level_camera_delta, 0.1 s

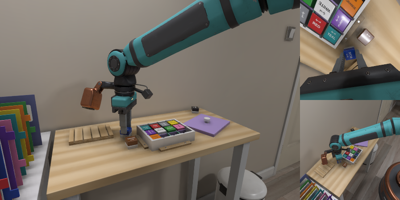R -81 255 552, 0 100 0, -23 0 -97, 32. Camera 294, 0 27 96, 100 -1 0

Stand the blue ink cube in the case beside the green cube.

R522457498500511500492
